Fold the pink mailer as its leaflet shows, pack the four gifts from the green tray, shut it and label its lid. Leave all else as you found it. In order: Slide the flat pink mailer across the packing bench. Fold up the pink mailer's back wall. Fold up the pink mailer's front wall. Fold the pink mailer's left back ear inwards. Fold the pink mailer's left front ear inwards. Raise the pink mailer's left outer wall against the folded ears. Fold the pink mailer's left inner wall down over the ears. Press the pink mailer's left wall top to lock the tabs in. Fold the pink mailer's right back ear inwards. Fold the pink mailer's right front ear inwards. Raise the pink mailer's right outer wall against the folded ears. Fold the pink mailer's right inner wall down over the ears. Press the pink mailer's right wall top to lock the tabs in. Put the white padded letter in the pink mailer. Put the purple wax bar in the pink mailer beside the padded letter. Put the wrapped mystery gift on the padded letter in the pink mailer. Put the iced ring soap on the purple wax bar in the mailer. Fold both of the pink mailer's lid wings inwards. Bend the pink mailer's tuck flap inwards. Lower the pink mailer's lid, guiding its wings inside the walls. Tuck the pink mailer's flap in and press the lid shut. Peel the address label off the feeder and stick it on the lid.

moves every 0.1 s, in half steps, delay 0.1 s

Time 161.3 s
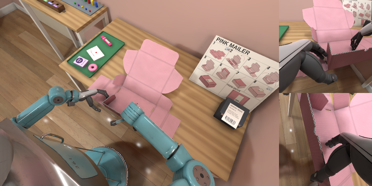C563 R501679302513595471498530595096t516492623i521605625m504609625e544623239 L460677321560571464449500414063t515492624i521415625m504414625e361658276

Rm502506500 L536484440
L523490448
Rm502505499 L510496474
hold
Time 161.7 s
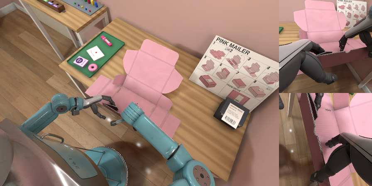C563 R501679302513595471498529596096t516492623i521605625m504609625e544623239 L466675311561571464449500414063t515492624i521413625m504414625e365659268

Rm501504500
L500502500
Rm501503500 Li501501500
hold
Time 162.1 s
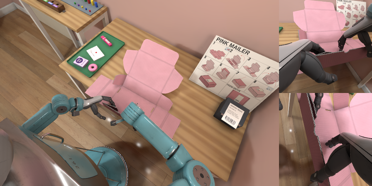C563 R501679302513595471498530596096t516492623i521605625m504609625e544623239 L465675311561571464449500414063t515492624i521413625m504414625e365659268

Li501502500
Rm502502500
Rt499501500m502502501 Li500502501
Rm502501501
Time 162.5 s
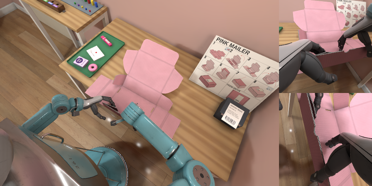C563 R501679302513595471498530595096t516492623i521605625m504609625e544623239 L465675311561571464449500414063t515492624i522414625m504414625e365659268

hold
Rm502500501 Li499501500
hold
hold
Rm502500501
Rm502499501
Li500501499
hold
Rm501498501
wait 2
Rm502498502 Li500500501
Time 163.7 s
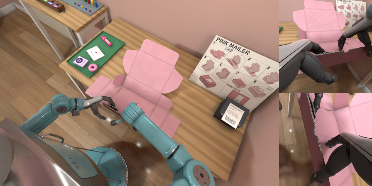C563 R501679302513595471498530596096t516492623i521605625m504608625e544623239 L465675311561571464449500414062t515492624i521415625m504414625e365659268

Rm502497502
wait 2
Li500501499
Rm501497501
hold
Rm501496501
Rt500501500
